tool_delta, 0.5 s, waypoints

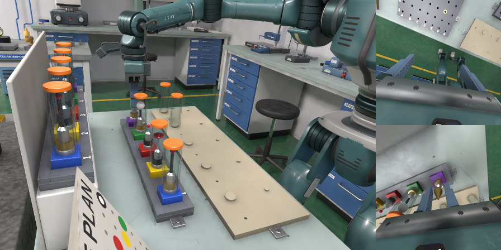R -133 269 717, 1 100 0, -21 0 98, 29. L 337 54 262, 0 100 0, -51 0 86, 110. Base. Camera 1213, 4 42 91, 100 -8 0

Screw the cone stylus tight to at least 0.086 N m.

R500500500500500492485 L500500500
